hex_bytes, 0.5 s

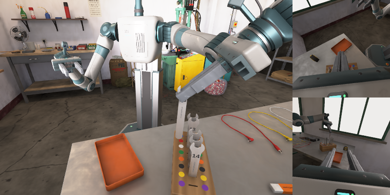R -319 179 628, 59 8 -81, -81 -2 -59, 50. L 88 155 329, -69 71 14, 17 -3 98, 1. Camera 425, 0 44 90, 100 1 0

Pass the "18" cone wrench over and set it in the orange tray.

7AA794A198857518D19BF91B8A5A707699103C1FFF
